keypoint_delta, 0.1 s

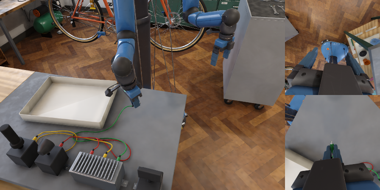R -58 638 629, 16 98 11, 55 0 -83, 11. L 385 592 892, 0 100 0, -79 0 -61, 94. Base. Camera 1573, -3 68 73, 100 4 0

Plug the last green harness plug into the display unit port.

R505500475521499483499499497 L500500500 B500500500
